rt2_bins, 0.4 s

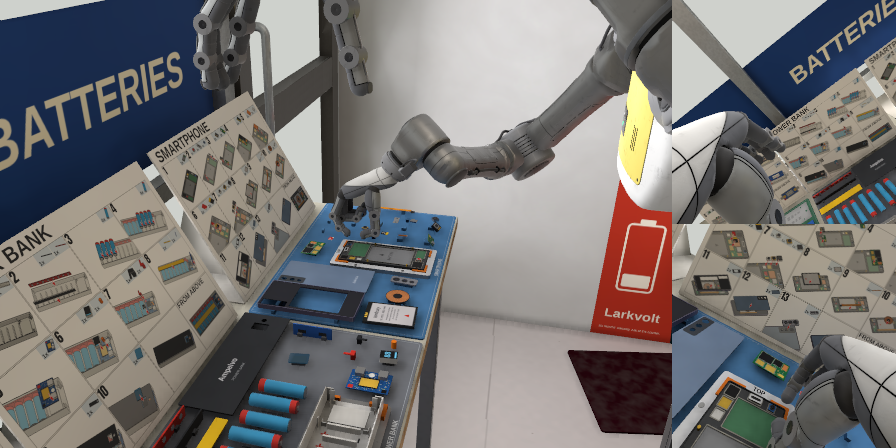R 579 -89 893, 4 17 -98, 100 -2 4, 8, tips 17 34 122, 18 68 124, 7 48 76, -11 43 71. L 484 506 1346, 0 0 -100, -100 0 0, 104, tips 9 10 133, 25 -112 135, 6 -113 135, -11 -113 131. Base. Camera 299 1017 1464, 25 -87 -43, -96 -27 -1

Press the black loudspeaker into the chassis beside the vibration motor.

0 108 107 130 129 130 181 221 128 128 128 128 128 128 128 128 130 128 128 128 128 128 128 128 128 128 0 128 128 128 128 128 128 128 128 128 128 128 128 128 128 128
